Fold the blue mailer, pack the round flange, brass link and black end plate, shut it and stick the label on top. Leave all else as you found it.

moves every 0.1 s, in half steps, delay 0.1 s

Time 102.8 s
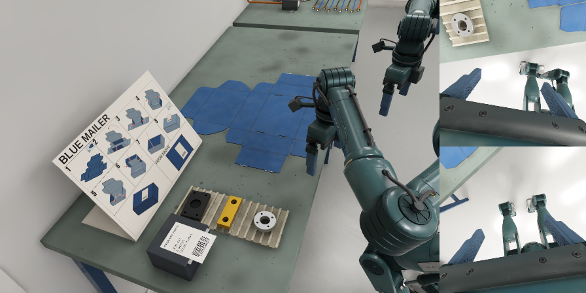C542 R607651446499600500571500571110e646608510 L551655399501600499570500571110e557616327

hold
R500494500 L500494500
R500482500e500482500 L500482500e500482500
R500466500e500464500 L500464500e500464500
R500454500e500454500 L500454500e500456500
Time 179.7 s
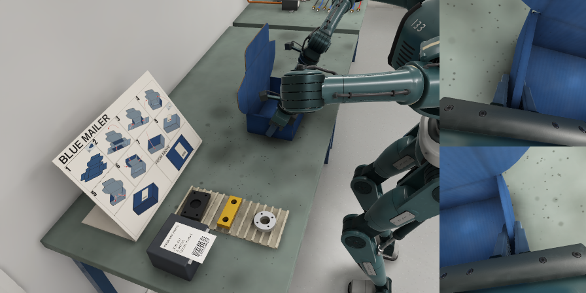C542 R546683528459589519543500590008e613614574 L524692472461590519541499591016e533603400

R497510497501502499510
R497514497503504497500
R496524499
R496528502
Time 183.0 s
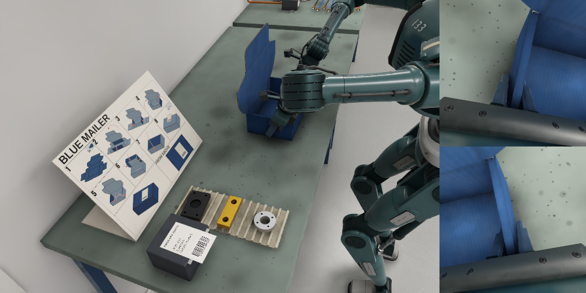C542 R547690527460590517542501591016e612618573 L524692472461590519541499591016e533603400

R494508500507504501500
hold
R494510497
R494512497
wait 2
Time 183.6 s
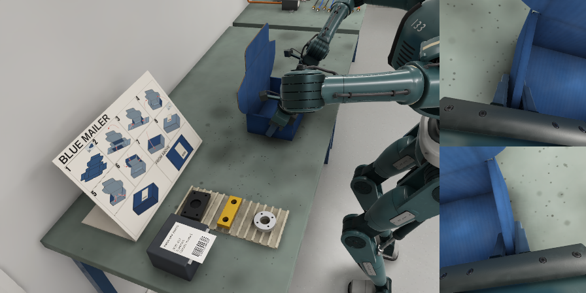C542 R547690528461590519543500590009e612618573 L524692472461590519541499591016e533603400

hold
R494520497503500503509
R494528497502500504500e494510495
R494530497
R496528499500498503509
hold
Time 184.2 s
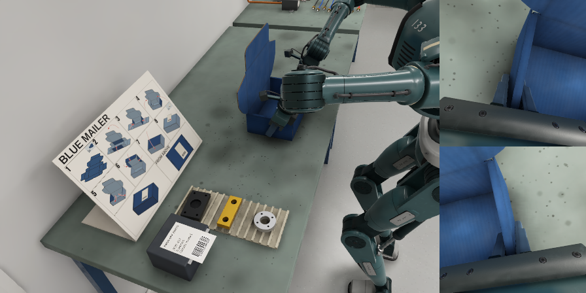C542 R546690527460590519543500590011e612618573 L524692472461590519541499591016e533603400

R496528499
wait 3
R496528499501500501510
R496528499501500501505
hold
hold
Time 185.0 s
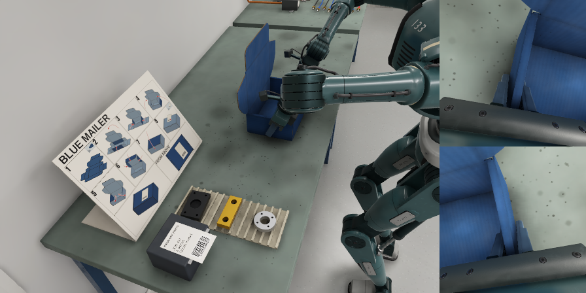C542 R547691527460590518543501590016e612618573 L524692472461590519541499591016e533603400

hold
hold
R494508500503500503513 L493510499500500506512
R497484500 L493486496500502506500
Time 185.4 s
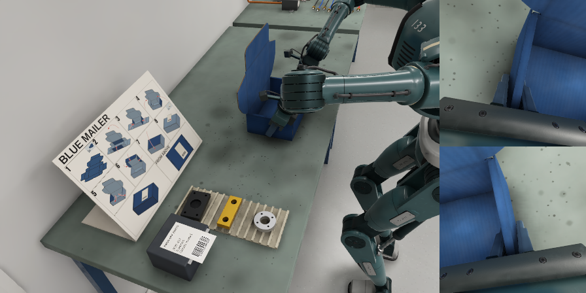C542 R547690527461590517542501591021e612618574 L524692472462590518541499591019e533603399

R504450498 L498444490e506462476
R514420494503502500500 L508404485e513440465
R521412495500502497500 L513392474e521434454
R523420499 L509406457499500499540e527444438
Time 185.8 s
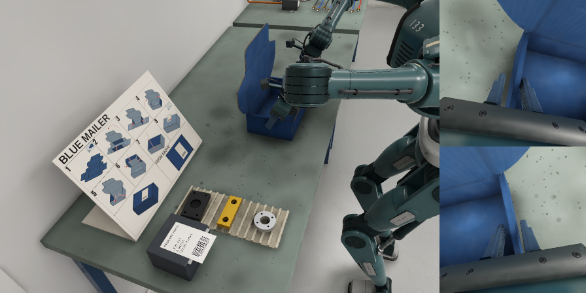C542 R549676526461590518543500590029e614610575 L525675468459589519542500591028e536592392

R525434512498500496500 L497434432495500493540e533462416
R530448527 L487464407494500489540
R535468551498500496500 L480490395492500485533e542518389
R538482568497500494500 L477504389492500482500e546540393
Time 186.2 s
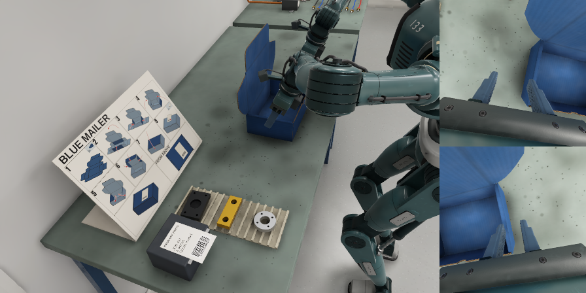C542 R557663534464592517543501590029e624604580 L522665447468593515542500591068e544589371

R539490576497500494500 L477512389491500483500e550544404
R537494572498500496500 L480516389492500485500e554552414
R525498544 L482518389492498485500
L482518386491498483500
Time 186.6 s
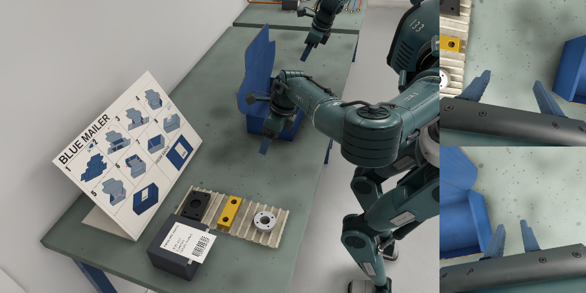C542 R564662546466593515543501590029e640604586 L518668426478597511542499591079e556600351

L482520389491500483500
L484520390492500485500
L484520390492500485500
L484520390492500485500
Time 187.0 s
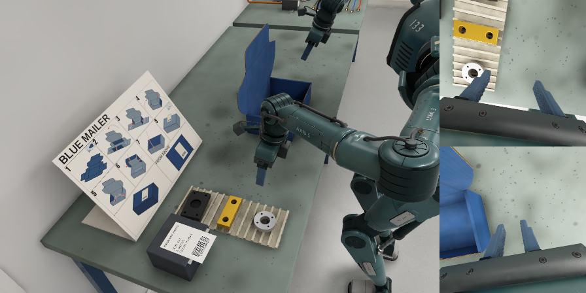C542 R564662546466593515543501590029e640604586 L514672401490599505542499591079e567606341

L484520390491500483500
L486518397491500486500
L492512438494500492500
L498504479
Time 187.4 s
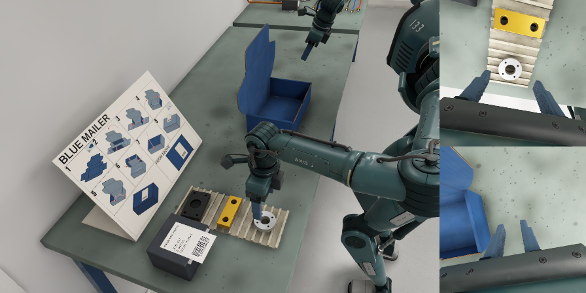C542 R564662546466593516543501590029e640604586 L511675381500600501542499591079e571609338

hold
L499500501
hold
hold
R501500501
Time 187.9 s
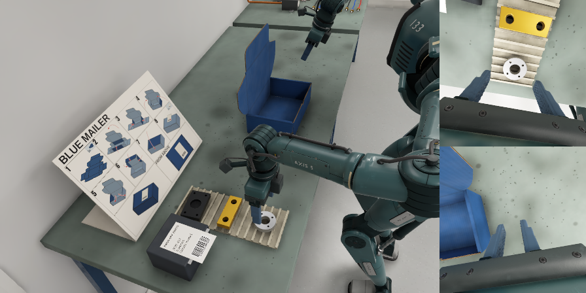C542 R564662546466593516543501590029e640604586 L511675381500600500542500591079e571609338

R503498500 L499502501
hold
hold
hold
L503538503500500500496
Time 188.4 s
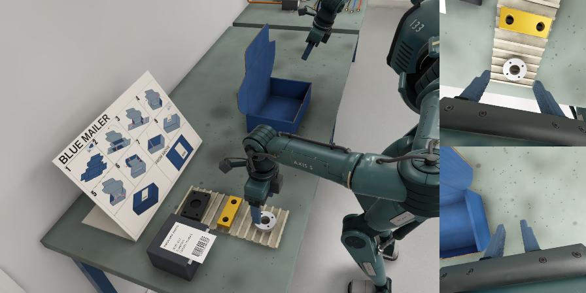C542 R564662546466593516543501590029e640604586 L511676381500600500542500591079e571609338

L506576505
L504578504
L501558501
L503532500
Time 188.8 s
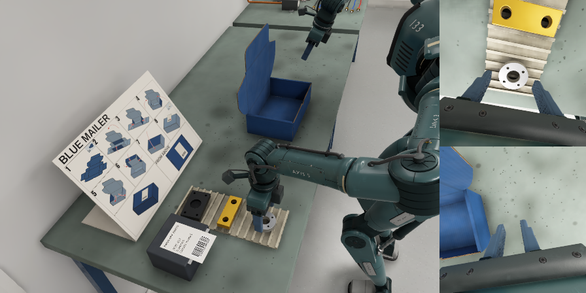C542 R564662546466593516543501590029e640604586 L511689382500600500542500591075e568610340

L500510500
hold
L500500500500500500460
L500500500500500500460
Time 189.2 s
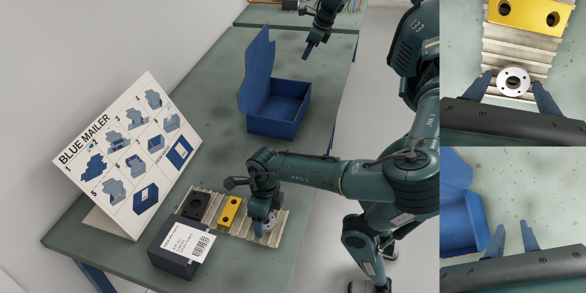C542 R564662546466593516543501590029e640604586 L512692382500600500542500591075e568610340

L500500500500500500460
L500500500500500500460
L500500500500500500490
L500500500500500500490
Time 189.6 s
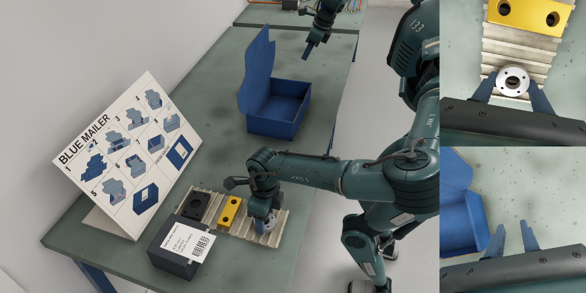C542 R564662546466593516543501590029e640604586 L512692382500600500542500591057e568610340

L500500500500500500490
hold
L501494501
L502456507
L502420521
L508422553
L511442583
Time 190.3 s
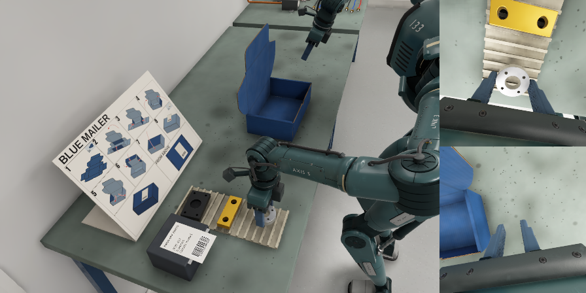C542 R564662546466593516543501590029e640604586 L512681386500600500542500591057e568609340

L512462600
L513472607
L515478608
L516478607e444474555
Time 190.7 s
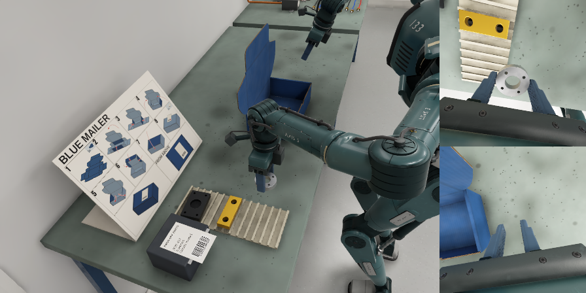C542 R564662546466593516543501590029e640604586 L515672408500600499542501591057e557604349

L518480608503500500500e446470562
L520482608
L525484606
L527486606
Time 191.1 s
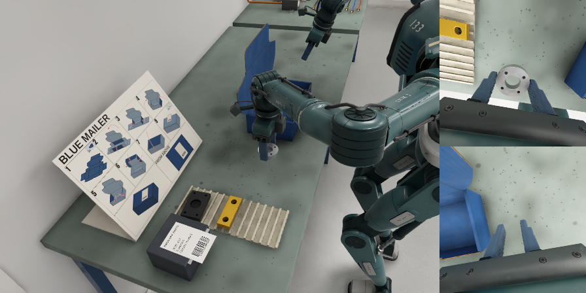C542 R564662546466593516543501590029e640604586 L520668431500600500542500591057e545599365

L532490605e458480584
L534494605e464480587
L539494603e470486589
L541496603e474492593
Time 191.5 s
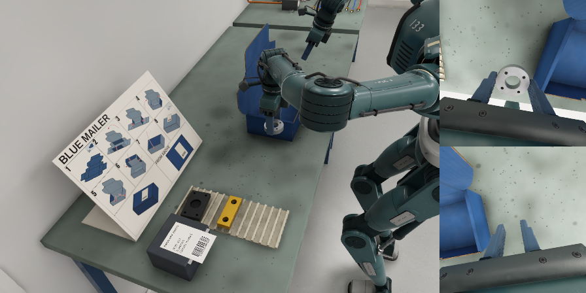C542 R564662546466593516543501590029e640604586 L527666454500600499542501591057e537595384

L541498603e480496596
L543500601e487496597
L543500601e494498598
L543500601e502500599
